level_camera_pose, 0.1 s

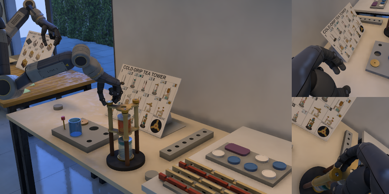R -156 507 1329, 0 100 -1, 81 0 58, 30, tips 14 24 124, 24 69 125, 6 69 125, -10 41 61, -22 40 55. L -513 376 1863, 1 91 -42, -100 0 -3, 32, tips 15 -24 124, 24 -70 125, 6 -70 125, -10 -40 66, -21 -39 60. Base. Camera 772, -1 35 94, 100 2 0
R461627582500600499581500558030t500500500i500500500m500500500r500500500l500500500 L372594716501591458400500497032t500500500i500500500m500500500r500500500l500500500 B500500500

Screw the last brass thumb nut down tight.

R461627583500600500580500560031m500501501r500500501l501498502 Li500499500m500501500r500500499
